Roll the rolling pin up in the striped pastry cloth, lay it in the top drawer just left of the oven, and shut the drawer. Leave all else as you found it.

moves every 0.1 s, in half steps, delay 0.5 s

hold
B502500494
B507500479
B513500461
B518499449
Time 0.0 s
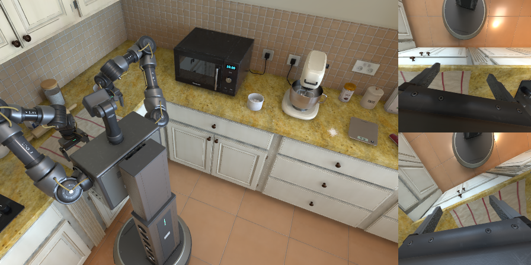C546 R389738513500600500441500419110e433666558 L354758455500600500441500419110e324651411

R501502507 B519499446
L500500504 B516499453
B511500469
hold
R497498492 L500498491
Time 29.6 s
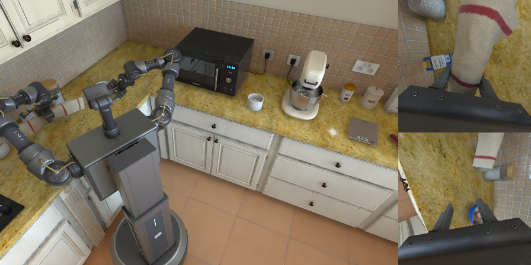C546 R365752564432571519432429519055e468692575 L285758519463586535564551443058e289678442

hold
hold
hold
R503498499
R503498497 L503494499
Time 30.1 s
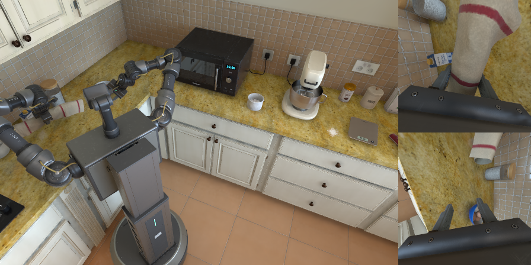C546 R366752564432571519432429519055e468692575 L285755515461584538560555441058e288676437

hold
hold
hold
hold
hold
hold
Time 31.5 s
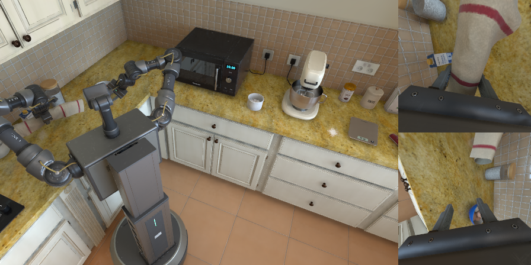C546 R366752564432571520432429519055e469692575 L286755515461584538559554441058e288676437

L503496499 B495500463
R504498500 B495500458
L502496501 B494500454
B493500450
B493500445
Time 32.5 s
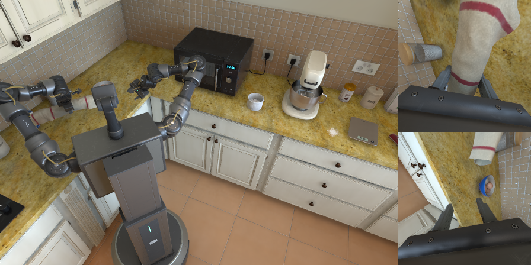C546 R404752569439571536439429535055e506692554 L314755542472584547543554428058e297676466

B490501425
B490501423
B490501422
B490501419
B489501419
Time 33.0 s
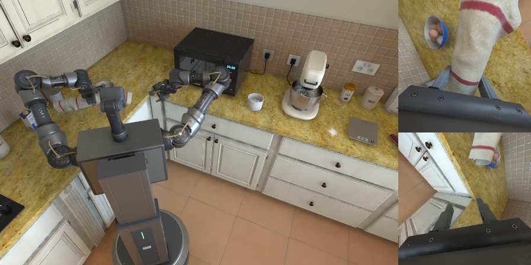C546 R441752565449571550449429549055e536692526 L347755561485584553524555420058e312676491

B489501418
B489501417
B489501415
B489501415
R499500497500502500500 B489502415
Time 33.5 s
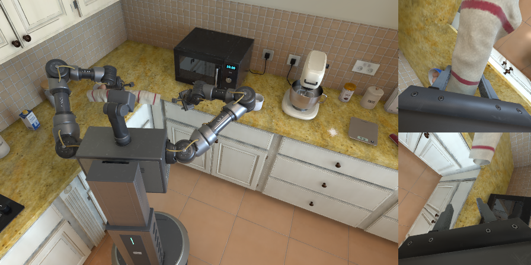C546 R483752548466571562466429562055e563692482 L392755572501584555499555416058e338676515

B489502415
R499498497500500500500 B490502418
L499496497 B490502419
B489502418
B489502420
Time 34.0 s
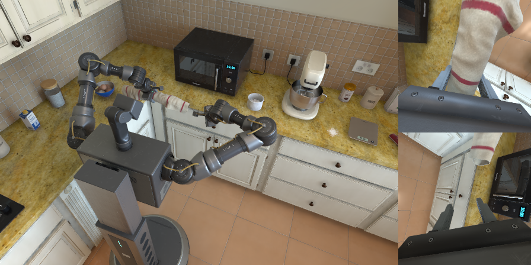C546 R524752512490571570490429570055e575692417 L447755566520584551470555422058e380676533

L497494497 B490502422
B491502424
B491502426
B491502430
B491502433
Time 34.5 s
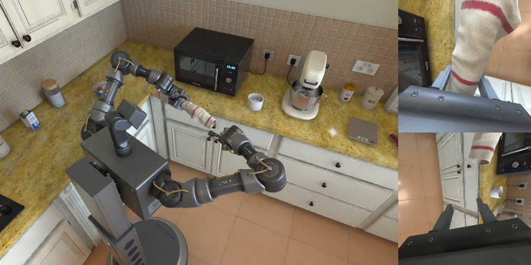C546 R546752474511571570511429570055e569692373 L488755548534584543448555434058e411676536

B492502434
B493502438
B493502441
R499500502 B493502445
B494502450
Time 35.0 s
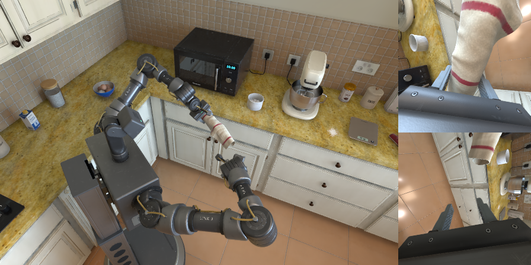C546 R556752431531571564531429564055e550692328 L522755519545584532432555452058e444676529

B495502453
L497496503 B495502457
R499500502 B496502461
B496502466
B497502471
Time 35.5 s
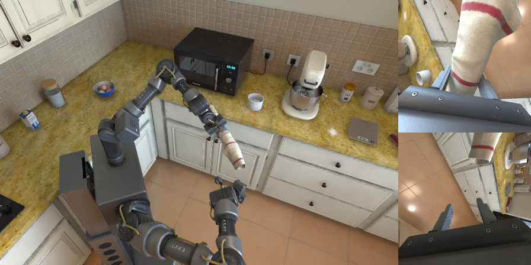C546 R554752392546571554546429554055e520692292 L544755485551584519422555471058e473676514

B498502476
L497496501 B499502481
L499496502500500500500 B499502484
R499500502 L497496501 B500502489
R499498502
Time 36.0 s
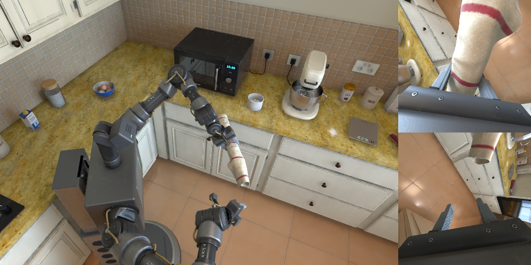C546 R549752372553571547553429547055e504692279 L552755466554584512418555482058e484676506

hold
hold
hold
L498496499
hold
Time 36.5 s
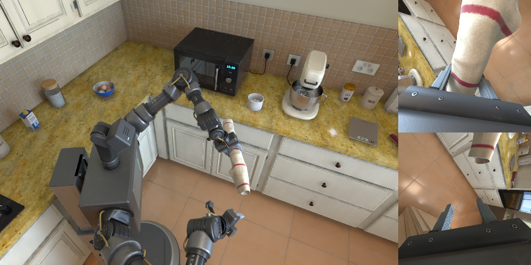C546 R546752363556571543556429543055e495692273 L554755456554584508417555487058e489676500

hold
hold
B500500500
hold
hold
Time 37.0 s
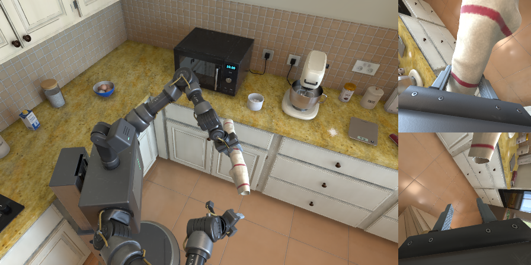C546 R546752362556571543556429543055e495692273 L554755456554584508417555487058e490676500

hold
hold
hold
hold
hold
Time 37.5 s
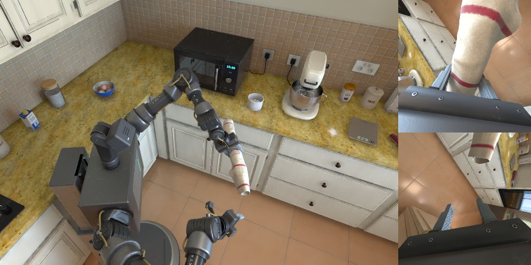C546 R546752362556571543556429543055e494692273 L554755456554584508417555487058e490676500

R498504504504502502500 L496496500500496500500
R498510510507504505500 L496496505500492500500
R497522521509506508500 L494496508500484500500
R499530532515508511500 L491496511501476498500
R498540539521512516500 L487498514501470498500
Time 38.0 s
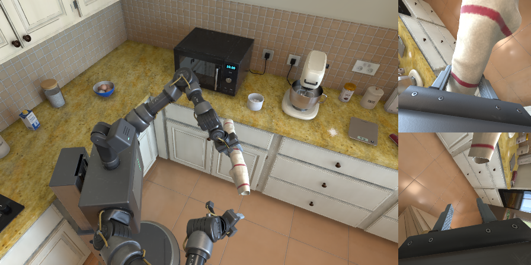C546 R546752362556571543556429543055e495692273 L554755456554584508417555487058e490676500

R499546543524514519500 L486498516502466501500e503480462
R497548547524514519500 L486498518502464501500e499472454
R497546547524514519500 L484496517500462500500e500478456
R496548549526516520500 L484496517500462500500e499480458
R499548548527516518500 L484498517500464500500e496478455
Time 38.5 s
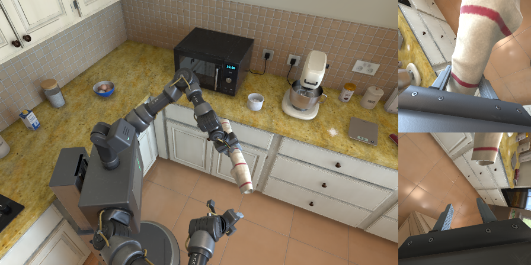C546 R546756367554571546562430535055e498695275 L553755458553584514419555478058e491675498

R499548548525514518500 L484498517500464500500e495476452
R500546546524514519500 L485496515500464500500e496480455
R499544548524514519500 L483496514503464499500e500490461
R497546551525514518500 L482498516503464499500e505498469
R499542552523514517500 L484498517500464500500e502496470
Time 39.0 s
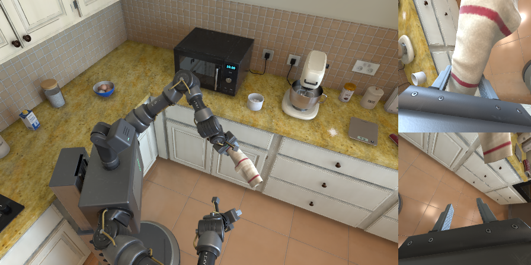C546 R546770380548568555578438508055e508708282 L550756463544584532432554451058e491669485

R498542554523512517500 L484498517500464500500e499492467
R498540554521512516500 L482498516500464500500e501498472
R498538554521512516500 L481496513500464500500e505504478
R499536556521512516500 L481496513500464500500e504502476
R501538557521512516500 L483498514501462498500e501498472
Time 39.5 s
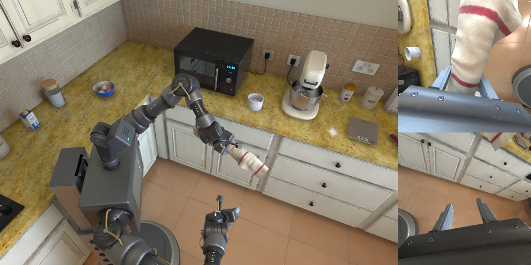C546 R546781392545563563586451487055e513720287 L546756466533584544450555433058e491667477

R499536556520512515500 L483498514501464498500e503502477
R497536556520512515500 L484498512500464500500e506508485
R499536556521512516500 L481498513500464500500e505506483
R502536555522512514500 L482498512501464498500e503502479
R501532548519510513500 L484496511501468498500e503502484
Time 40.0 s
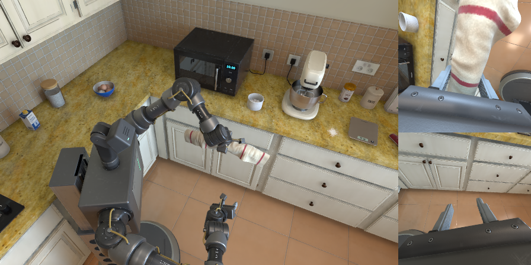C546 R546792406543557570590470469055e517735296 L542756471516584552474554420058e492667470

R498528540515510511500 L488494508500472500500
R498518530510506507500 L489496504500482500500
R498512519507504505500 L494498504502488501500
hold
L498496499
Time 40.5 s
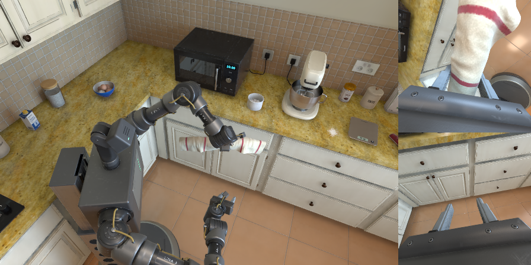C546 R547802421543549575589490455055e518751306 L538757474498584554502554416058e493668465

L497496497500500500500
hold
hold
L500496500
hold
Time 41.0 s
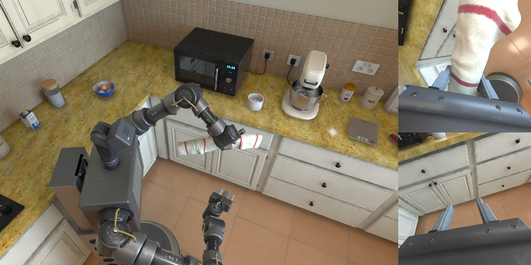C546 R547807428544546577587500450055e517759312 L536757476490584554516555418058e494670464

B501500500
B504500500
R500500500 B510500501
B517500501
B523500500
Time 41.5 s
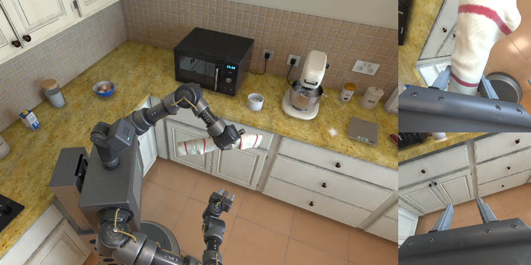C546 R547807428544546577587500450055e517759312 L536757476490584554516555418058e494670464

B529500499
B535500499
B540500500
B544500502
B550500503
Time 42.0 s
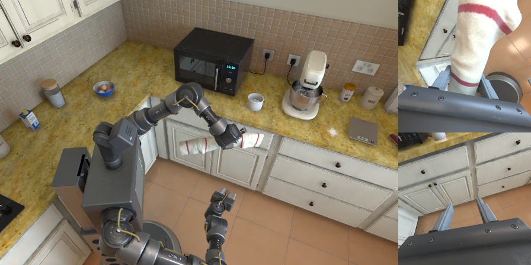C546 R550806430544546578587499451055e522759313 L539756477489584554517555418058e498669465

B554500503
B558500504
B561500505
B565500506
B567500506
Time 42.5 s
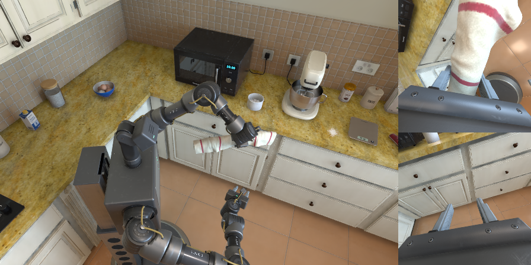C546 R570807434543546578588500452055e543759317 L558756481489584553517555418058e517670469

B569500506
B570500507
B571500507
L498496499 B572500507
B573500508
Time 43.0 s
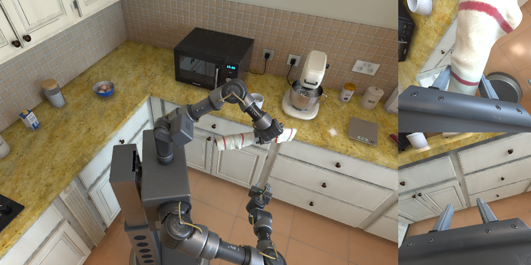C546 R602807440541546579589500454055e577759323 L589756488488584553519555418058e548670474

B571500508
B570500507
B569500507
B567500508
B563500507
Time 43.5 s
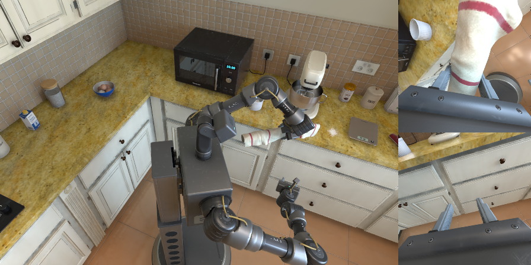C546 R640807450540546580590500456055e617759332 L625756496486584553521555419058e585670482

B560500506
B557500506
B552500506
B548500505
B543500505
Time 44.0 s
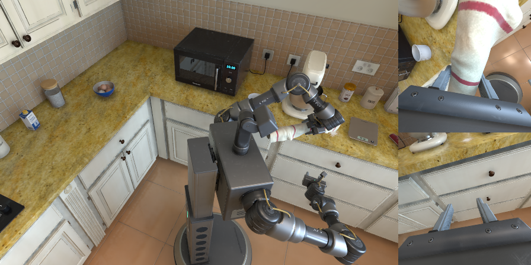C546 R677807460537546581591500458055e657759341 L661757506485584552523555419058e620669491

B538500504
B532500503
B527500503
B521500503
B515500502
